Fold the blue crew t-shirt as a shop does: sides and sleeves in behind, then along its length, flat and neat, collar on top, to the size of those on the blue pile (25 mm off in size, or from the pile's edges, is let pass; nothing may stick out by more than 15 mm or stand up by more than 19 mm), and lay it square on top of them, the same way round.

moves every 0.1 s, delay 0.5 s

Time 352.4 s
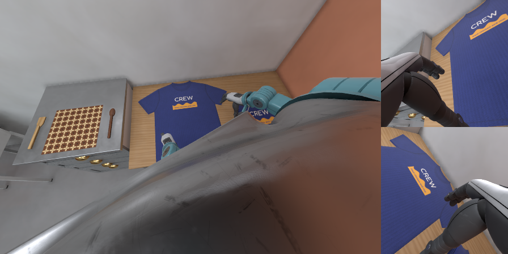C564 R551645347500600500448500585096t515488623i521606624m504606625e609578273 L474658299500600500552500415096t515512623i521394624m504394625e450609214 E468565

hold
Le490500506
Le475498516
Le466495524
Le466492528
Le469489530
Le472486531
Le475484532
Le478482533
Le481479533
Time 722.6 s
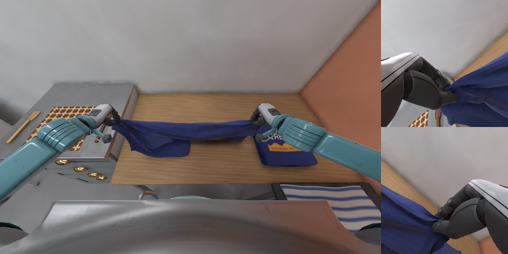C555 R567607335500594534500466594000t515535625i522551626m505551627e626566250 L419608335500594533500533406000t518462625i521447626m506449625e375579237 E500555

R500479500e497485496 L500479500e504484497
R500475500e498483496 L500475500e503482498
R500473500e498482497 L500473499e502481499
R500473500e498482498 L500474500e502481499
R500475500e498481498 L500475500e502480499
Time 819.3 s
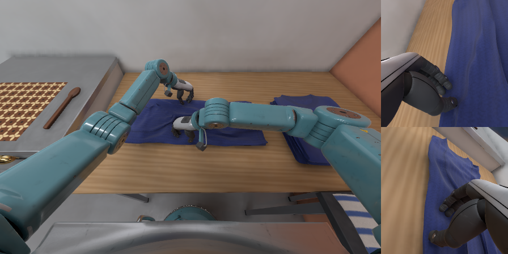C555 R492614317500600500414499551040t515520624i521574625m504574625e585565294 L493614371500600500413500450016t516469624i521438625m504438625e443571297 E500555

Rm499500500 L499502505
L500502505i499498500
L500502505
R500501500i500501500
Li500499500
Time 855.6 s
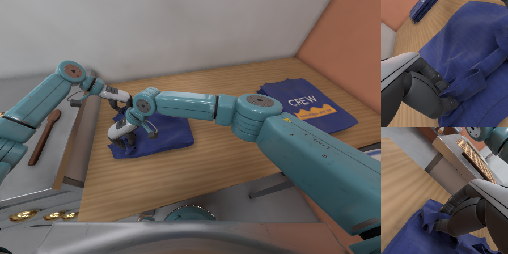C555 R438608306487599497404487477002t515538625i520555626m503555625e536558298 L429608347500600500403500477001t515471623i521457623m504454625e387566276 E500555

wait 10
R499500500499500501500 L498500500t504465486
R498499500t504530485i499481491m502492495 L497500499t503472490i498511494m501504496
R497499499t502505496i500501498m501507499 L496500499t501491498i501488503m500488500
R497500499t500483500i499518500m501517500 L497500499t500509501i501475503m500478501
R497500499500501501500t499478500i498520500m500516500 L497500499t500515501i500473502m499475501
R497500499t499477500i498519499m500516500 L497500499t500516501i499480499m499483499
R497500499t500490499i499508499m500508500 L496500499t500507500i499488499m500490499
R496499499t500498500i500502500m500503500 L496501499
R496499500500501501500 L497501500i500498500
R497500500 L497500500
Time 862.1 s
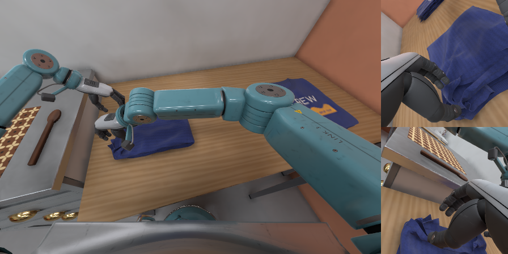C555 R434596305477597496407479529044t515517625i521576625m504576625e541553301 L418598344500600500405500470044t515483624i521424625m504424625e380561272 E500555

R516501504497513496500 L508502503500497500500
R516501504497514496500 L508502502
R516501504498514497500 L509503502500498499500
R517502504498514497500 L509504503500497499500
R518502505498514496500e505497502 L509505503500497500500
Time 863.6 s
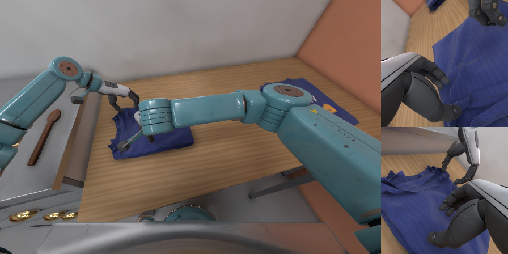C555 R461599313491600499452496588044t515517625i521576625m504576625e551555302 L432602348500600499410500456044t515483624i521424625m504424625e384565275 E500555

R515502505500512497500e500493501 L508504502
R515503505500512497500e501498500 L507504502500498500500
R514504504500511498500e501501500 L506504502501498500500
R513506504500510498500 L506504501
R513507504500509498500 L506503501500498500500
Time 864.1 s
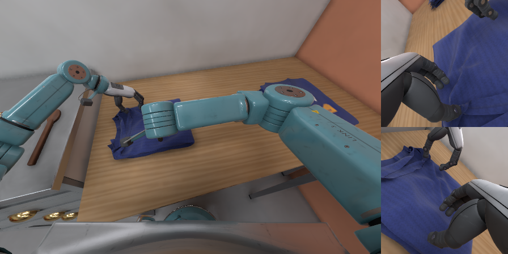C555 R471600315496600500474499597044t515517625i521576625m504576625e552554303 L436605349500600500412500452044t515483624i521424625m504424625e386566275 E500555

R513508504500509499500 L505503501
R512509504500508500500 L505503501500499500500
R511510504500506500500 L504503502500499500500
R510511503500505500500 L504503502500498500500
R509510502500505500500 L504502501
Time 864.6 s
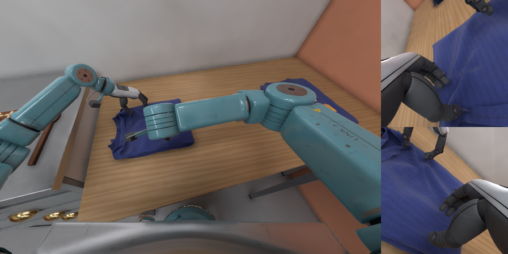C555 R478603318500600500494500600044t515517625i521576625m504576625e553555302 L439607350500600500414500449044t515483624i521424625m504424625e387567276 E500555

R506506502
hold
R500500500
hold
hold
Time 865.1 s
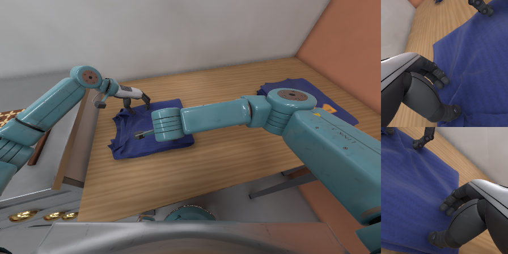C555 R484608319500600500506500600044t515517625i521576625m504576625e556558302 L442608351500600500415500447044t515483624i521424625m504424625e388568277 E500555

L500501500
R500499500
L500501500
L500501500
hold
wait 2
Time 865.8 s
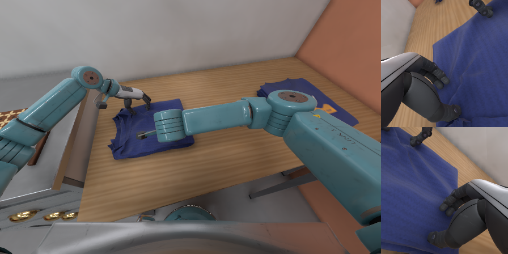C555 R485608320500600500506500600044t515517625i521576625m504576625e556559302 L442608351500600500415500447044t515483624i521424625m504424625e389569277 E500555

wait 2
R500502500 L500502500
R500503500 L500503500
R500504500 L500504500
R500504500 L500504500
R500504500 L500504500
R500503500 L500503500
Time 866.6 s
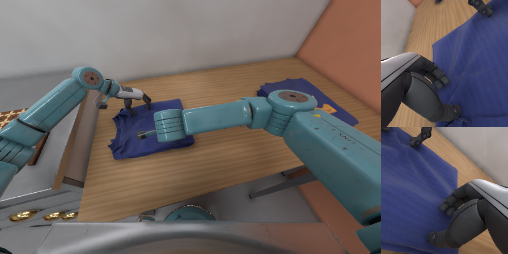C555 R485608320500600500506500600044t515517625i521576625m504576625e556559302 L442609351500600500415500447044t515483624i521424625m504424625e389569277 E500555

R500503500 L500503500
R500504500 L500503500
R500504500 L500504500
R500504500 L500504500
R500504500 L500504500
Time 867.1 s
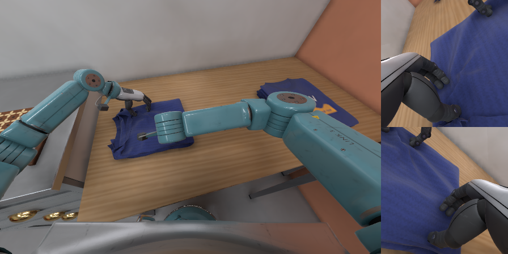C555 R485610320500600500507500600044t515517625i521576625m504576625e556560301 L442611351500600500415500447044t515483624i521424625m504424625e389570276 E500555

R500504500 L500504500
R500504500t500501500 L500504500
R500503500 L500504500
hold
R500500500 L500500500m499500501
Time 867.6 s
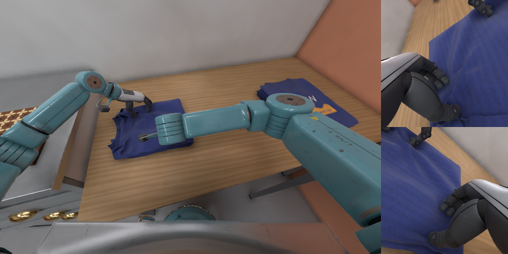C555 R485612320500600500506500600044t515517625i521576625m504576625e556561301 L442612351500600500415500447044t515483624i521424625m504424625e389570276 E500555

Rm500500501 Lt500499501
Li500499501
hold
hold
Li500499500
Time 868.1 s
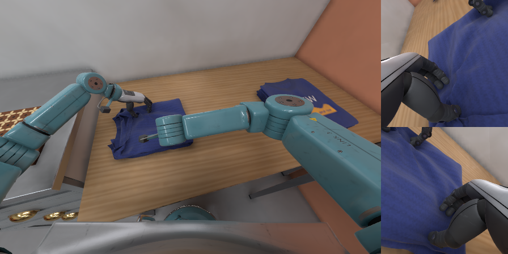C555 R485613320500600500506500600044t515517625i521576625m504576625e556561301 L442613351500600500415500447044t515483624i521424625m504424625e389570276 E500555

Lm501499500
Ri499500501 Lt500499499
hold
Rt500500499m500500499
R500502500 L500502500i500499499
Ri500500499
hold
Lt501500500
Rt500500501
Ri501500500 L500502500m499500500
Rm500500501 Li500499501
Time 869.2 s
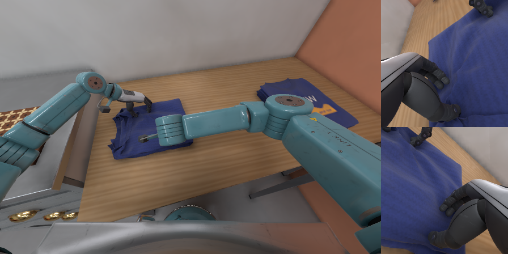C555 R484613320500600500506500600044t515517624i520576626m504576625e556561301 L442613351500600500415500447044t515482624i521424625m504424625e389570276 E500555

hold
Ri500499500
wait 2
Lm500499500
Rm501500500
hold
Lt500500501i501499500m501500501
hold
Rm499500500
Lt500499500i500498500
R501501501
R503501503499499500500 L501502499500498500500
R504501504499498500500 L501502499500497500500
R505501505500497500500m500501500 L502502499499497500500m499499499
R506501505501497500500 L502502499499497500500t500500499i500499500
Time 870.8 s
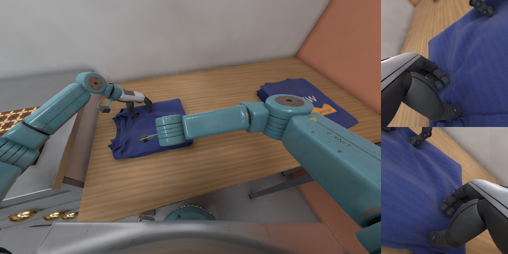C555 R485613320500600500507500600044t515517624i521576625m504576625e556561301 L442613351500600500415500447044t515483625i522424625m505424626e389570276 E500555

R506502505500497500500 L502502499500497500500
R506502506500496500500i500501500 L502502499500496500500
R507501507500496500500 L503501499500496500500t501500500m500500501
R507501507500496500500t499500499 L503502499499496500500
R507502506500496500500 L502502499499495500500
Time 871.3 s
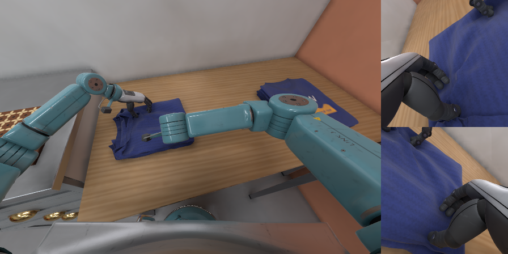C555 R486613321500600500503500600044t516517625i521576625m504576625e559561301 L442613350500600500417500444044t515482625i521423625m504423625e389571276 E500555

R507502507500495500500i499500501 L503502499500495500500i500499500
R508501507500495499500 L503502498500495500500
R508502508500495500500t499501500 L503502498500495500500
R508502508500495500500m500502501 L503502498500495500500
R509501509500495500500t499501501i500501500 L503502499499495501500t502500501i500499501
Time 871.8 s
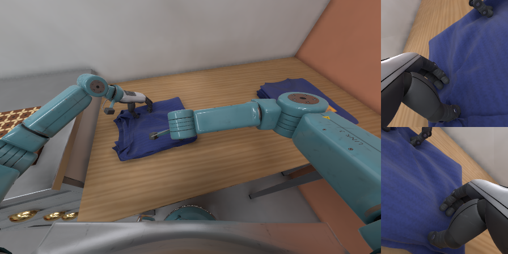C555 R489613324500600500495500600044t516517624i521576625m504576625e564560301 L443613350500600500422500437044t515483624i521423625m504424625e388571275 E500555

R508502509500495500500 L503502498499495500500
R508502509500495500500i501501499 L504502498500494500500
R508502509500494500500 L503502498500494500500
R509502509500494500500t498501500 L504502498499494500500i500499500
R509502509500494500500 L504502498499494500500
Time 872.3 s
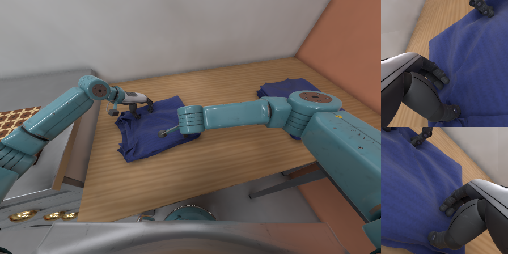C555 R493613328500600500486500599044t515517624i520576626m504577625e570558301 L445613349500600500428500431044t515483624i521424625m504424625e388572274 E500555

R508502509500495499500 L504503497500494500500m501500500
R508501510500495500500i500499500 L504503497500494500500
R508501510500494500500t499500500m499501500 L504502498499494500500t501500500
R508502510500494500500 L505502498499494500500t501500499
R508502509500494500500 L505502497500495500500
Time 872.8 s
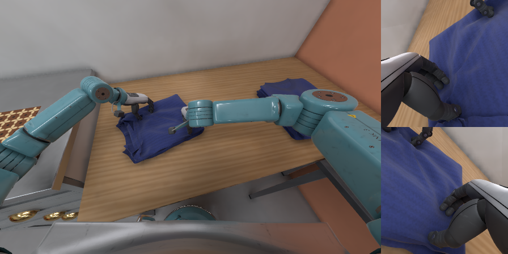C555 R497613332500600500476500597044t515518625i521577625m504577626e576557300 L447613348500600500436500423044t515483625i521424626m504423625e388573273 E500555

R508502509500495500500 L505502497500495500500t500500499i500500499
R508502509500495500500 L505502498499494500500m499500500
R507502509500495500500 L505502498499494500500
R506502508500495500500t500500499m500501500 L505502497500495500500
R506502508500495500500 L504502497500495500500
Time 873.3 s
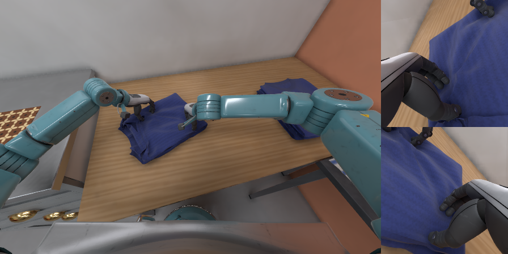C555 R500613336500600500465500594044t515517625i521576625m504576625e581555299 L449613347500600501444501417044t516483624i521424626m505423625e388574273 E500555

R507502508500495500500 L504502497499495500500t500500501
R506501508500495500500 L504502498499495500500i501499501
R506501508500496500500i500500501 L504502498500496500500
R506502508500496500500 L504502498500496500500
R505502507500496500500t499500501m500500501 L505502498499496500500
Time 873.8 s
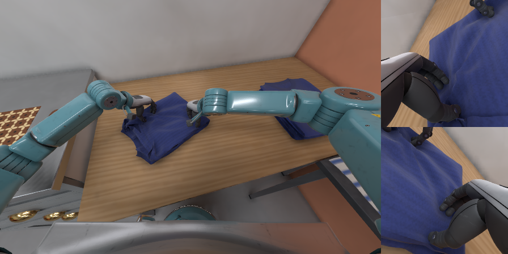C555 R503613340500600500457500590044t515517624i521576625m504576625e584554299 L451613346500600501452501412044t515483624i521424625m504424625e390576272 E500555

R505502507500496499500 L505503498499496500500t501500500
R505502506500497499500i499500500 L504502498499496500500m501500500
R504502505500497500500 L503502498500497500500
R504502505500497500500 L503502498500497500500
R504502505500497500500m501501500 L503503498i500501500
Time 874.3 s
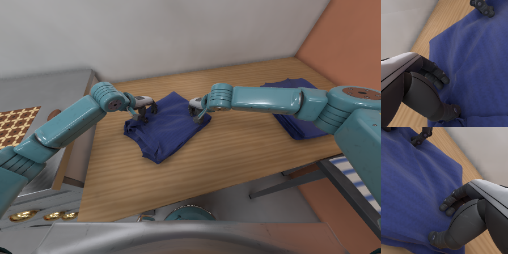C555 R505613343499600500450500586044t515517624i521576626m504577625e586553298 L453613345500600500459501409044t515483625i521423626m504424625e391577273 E500555

R503502504t499501500i500500499 L502503499499498500500
L502502499
Rm500501500 L501502499m499500500
Ri501501500
R501502501m499501500 Lt501500500
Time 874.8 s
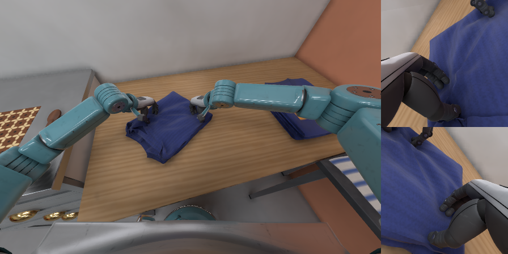C555 R507613346500600500445500583044t515517625i520576626m504576626e587552298 L454613344500600501465501406044t515482625i521423626m505423625e392578273 E500555

hold
Rt499500499m499501500
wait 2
Lm500501500
Rt499501500 Li500500499
Lt501501499
Rm500501501
Ri500500501
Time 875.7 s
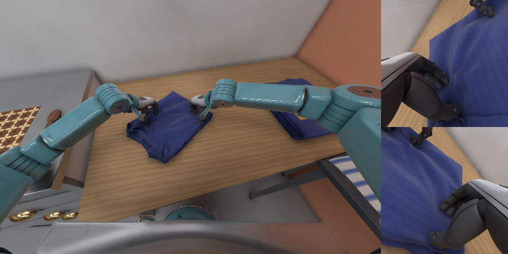C555 R507613346500600500444500583044t515517624i521577625m504576625e587552298 L454613344500600500466500406044t515482624i521424625m504424625e392578273 E500555

Lt501501500
Lt501501501i500499501
Rt499501501 Lt500497501i500501501
Lt500493500i500504500m500503500
Ri500500499 Lt500492499i500505499
Lt500494499
Lt500498500i500501500m500502500
Lm500502500
Rt499500499m499501500 Lt500501501
Lm500502500
hold
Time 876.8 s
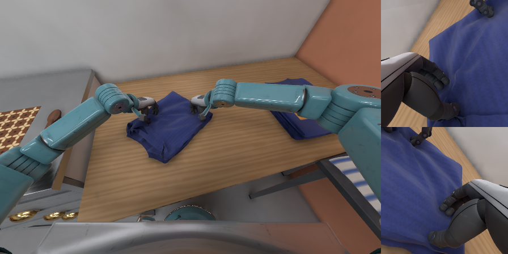C555 R507613346500600500444500583044t515518625i521576625m504576626e587552298 L454613344500600500466500406036t515478624i521427625m504426625e392578273 E500555

Rm500501500 Lm500502500
hold
hold
Ri500499501
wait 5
Ri500500499
Rt499501500
Rt499501501
hold
hold
Rm500501501
hold
hold
R501502501t499500499
R502502503500498500500 L501502499500498500500
R503502504500497500500 L502502499500497500500
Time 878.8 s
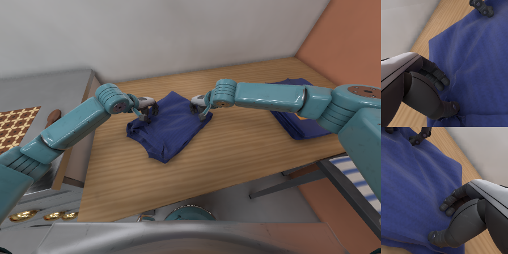C555 R507613346500600500444500583044t515518625i521576625m504576626e587552298 L455613344500600500466500406035t515477624i521428625m504427625e392578273 E500555

R504502505500497500500i500500501m501501500 L503502498499497500500
R504502506500497499500 L504502498499497500500
R504503507500497499500m500501500 L506503498499497500500
R504503507500496500500 L508504497500497500500
R500501501500500500500 L500501501500500500500m500501500
hold
Ri500500499
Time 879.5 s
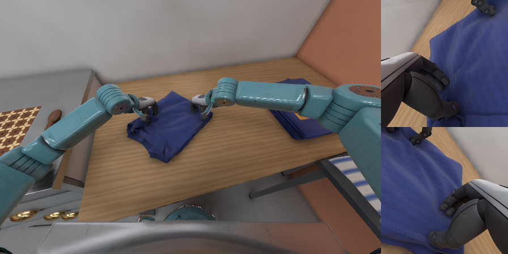C555 R508613348500600500440500580044t515517624i521576626m505576625e588551298 L455613344500600500470500405035t515477624i521427625m504428625e393579274 E500555

hold
L502502501
Rm499499500 L500501501500500500500
Rt500499501 L500501501
hold
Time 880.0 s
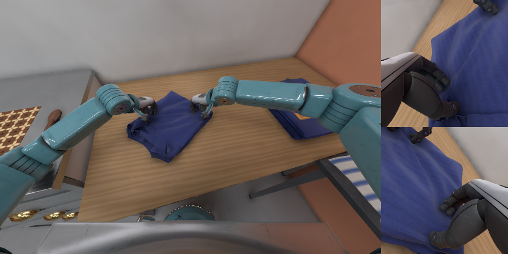C555 R508613348500600500439500580044t514518624i521577625m504577625e588551298 L454613345499600501472501404034t515477625i521427625m504429625e393579274 E500555

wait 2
Rt500499500
hold
Ri501499500m501499499
L499501501
Ri500499501 Le494490504
Rt500499499 Le489479507
Li500501501e488474508
Rm499501501 L500500500e490474508
Li500501500e491475508
Rt500501500i500500499 Lt500499500m500501500e493476508
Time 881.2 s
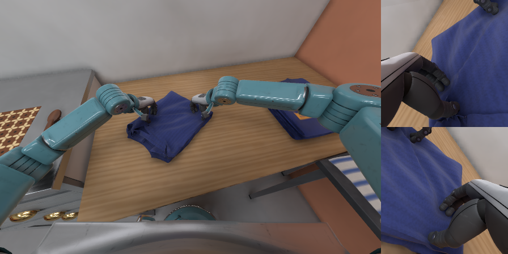C555 R508613348500600500439500580044t515517625i522576625m505576624e588551298 L454612344499600501472501404034t515478625i521427625m504429625e392577274 E500555

Le494476508
Le496479507
hold
Li500501500
hold
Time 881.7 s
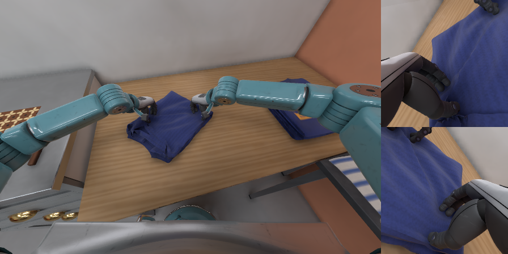C555 R508613348500600500439500580044t515517624i521576626m504576625e588551298 L454612344499600501472501404033t515477625i521428625m504429625e387564278 E500555

Rt500500501m500501501
Lm500501500
hold
Rt500501500i499500500 Lm500499500
R500502500 Lt500502500i500498500m500497500
Rm500501500 Lt500503500i500497500m500496500
Ri500500501 Lt500504500i500497500m500496500
R500502500
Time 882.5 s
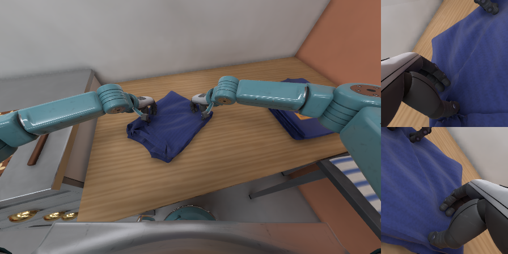C555 R508613348500600500440500580044t515517625i521576625m504576626e588551298 L454612344499600501472501404032t516477625i521429625m504430625e386559280 E500555

L500502500
Lt499502499
Ri501500500
L500501501
L500502501t500501500
Ri500500499
Lt500501501m500499501
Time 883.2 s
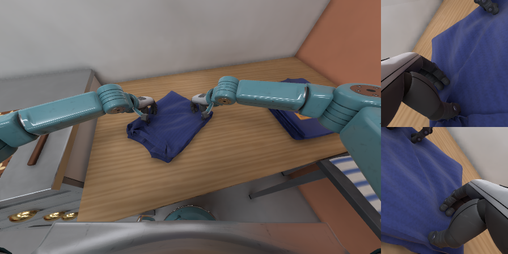C555 R508613348500600500439500580044t515517625i521576626m504576626e588551298 L454612344499600501472501404039t515480625i521426625m504426625e386559280 E500555

R500503500t501500499 Lt500502501
Rm500501500 L500502500t500497500i500502500m500501500
R500502500 Lt501492499i500505499m500503499
Lt500494499m500502499
Lt500497500i500502500m500501500
hold
Rt500500501 Lt500501500
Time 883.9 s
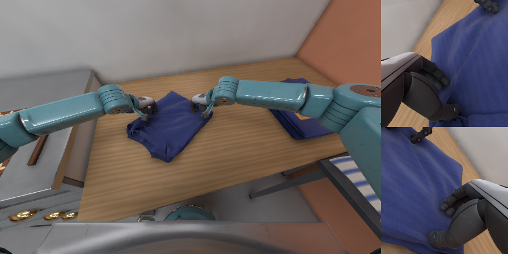C555 R508613348500600500440500580044t515517624i521576625m504576625e588551298 L454613344499600501472501404040t515481624i521427625m504426625e386559280 E500555

Lm500501500
Ri500500501
R500502501 L500501500500499500500
R502502503500498500500 L502502499500498500500
R503502506500496500500t499501500 L504502498500496500500
R504502508500495500500t499501500 L505502497500495500500
R504502508499495500500 L505502497500495500500
R504502508499495500500 L506502498500495500500i500499500
R504502507500495500500 L506502498499495500500
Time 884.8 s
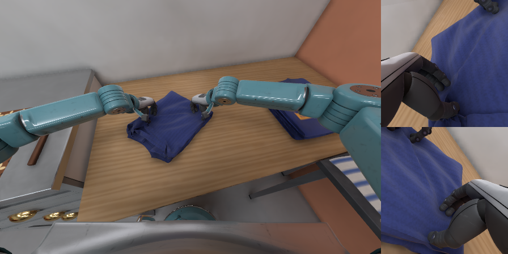C555 R508613348500600500439500579044t515517625i521576626m504576625e588551298 L454613344499600501473501404034t515478624i521430625m504429625e386559280 E500555

R504502507500495500500i500500499 L506502497499495500500
R505502508500495500500 L506502497500495500500t500501501
R504502508500495500500t498500499 L506502497500495500500
R504502507500495500500 L506502498500496500500
R503502507500496500500 L506502498500496500500
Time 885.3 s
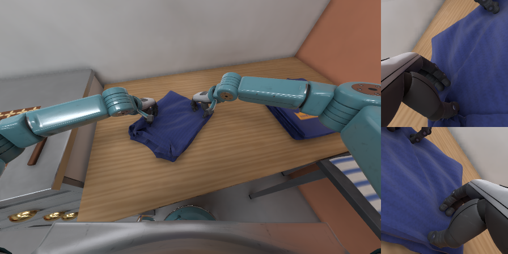C555 R510613352500600500432500574044t516517625i521576626m504576625e588550298 L456613343499600502481501402034t515478624i521429625m504429625e389561281 E500555

R503502507500495499500 L506502497500495500500i500501501
R503502507500495499500 L506502497499495500500
R503502507500495500500 L507502497499495500500t501500500i500501500
R503502507500495500500t499500500 L506502497500495500500m500501501
R503502507500495500500t499500501i500500501 L507502497500495500500i500501500
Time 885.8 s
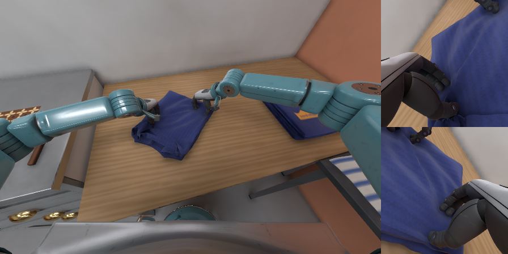C555 R512613355500600500426500567044t515518624i521576625m504576625e587550298 L459613342499600502489501401034t514478624i521429625m504429625e391563283 E500555

R503502507500495500500 L507502497500495499500t501500500m500501500
R503502506500496500500 L506502498500496499500
R502502504 L504502499499498500500m500501500
R501502502500499500500 Lt501500500
Ri499499500
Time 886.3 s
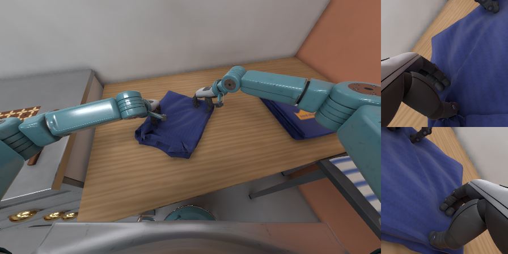C555 R513613358500600500420500560044t515517624i521577625m504576625e586551299 L462613340499600501499501400033t514477624i521430625m504429625e395564285 E500555

L500502499500500500500i500501500
Lm500501500
hold
Ri500500499
R500502501 L501502500t501499500
